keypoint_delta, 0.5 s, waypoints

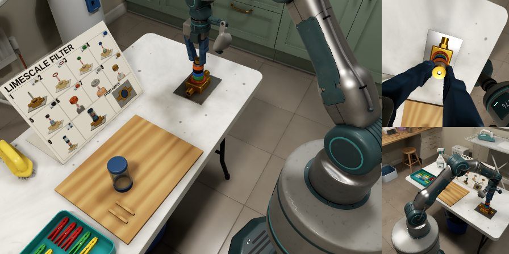R 37 739 957, 4 100 -3, 84 -5 -54, 25. Base. Camera 876, 0 76 65, 100 0 0

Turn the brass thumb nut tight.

R494500497529500505447500483 B500500500
